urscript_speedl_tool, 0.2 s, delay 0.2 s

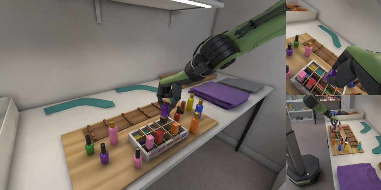R 89 238 391, -8 99 -7, -72 -1 70, 7, tips 16 33 124, 16 63 125, 7 45 63, -10 43 56. Base. Camera 418, 2 45 89, 100 -3 0

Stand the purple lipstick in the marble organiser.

speedl(in_tool([0.000, 0.000, 0.000, 0.00, 0.00, 0.00]), a=5)
rq_move(255)
set_thumb([0.000, 0.000, 0.000])
set_index([0.000, 0.000, 0.000])
set_middle([0.000, 0.000, 0.000])
set_ring([0.000, 0.000, 0.000])
set_base([0.000, 0.000, -0.24])
